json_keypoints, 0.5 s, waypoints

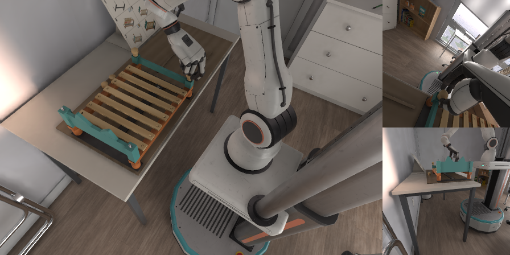R 431 -197 940, 0 -1 -100, -100 0 0, 23, tips 20 43 177, 34 87 178, 9 87 178, -14 58 82, -31 59 75. Base. Camera 81 421 1617, 24 -48 -84, -83 -55 8
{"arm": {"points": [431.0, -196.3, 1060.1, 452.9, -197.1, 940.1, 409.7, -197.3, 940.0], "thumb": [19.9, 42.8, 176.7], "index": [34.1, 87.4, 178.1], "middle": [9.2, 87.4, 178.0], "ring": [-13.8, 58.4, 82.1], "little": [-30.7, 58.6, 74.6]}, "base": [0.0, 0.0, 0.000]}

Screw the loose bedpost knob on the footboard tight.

{"arm": {"points": [430.1, -199.6, 1058.9, 453.7, -205.3, 939.0, 407.3, -193.3, 938.8], "thumb": [20.1, 40.1, 176.8], "index": [34.1, 90.0, 178.2], "middle": [9.2, 90.3, 178.3], "ring": [-13.8, 57.8, 82.8], "little": [-30.8, 57.7, 76.2]}, "base": [0.0, -0.2, 0.000]}
